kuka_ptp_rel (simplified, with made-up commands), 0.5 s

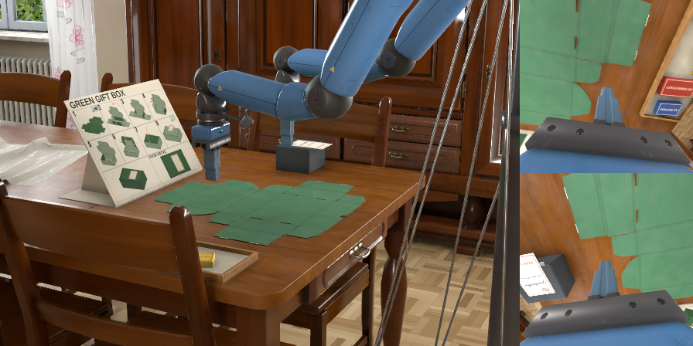R joints -1 31 60 0 -92 -6, 615 -207 127, -1 0 -100, -12 99 0, 0. L joints -3 22 76 0 -97 10, 567 192 127, 0 0 -100, -13 99 0, 0. Torso joints 766. Base. Camera -587 1659 636, 55 -79 -26, -82 -57 0

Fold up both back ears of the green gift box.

R: PTP_REL {A1 0.06, A2 -0.15, A3 1.16, A4 0.00, A5 -1.01, A6 -0.06}
L: PTP_REL {A1 -0.07, A2 0.00, A3 0.96, A4 0.00, A5 -0.95, A6 0.07}
SET_torso({t1 -23.4})
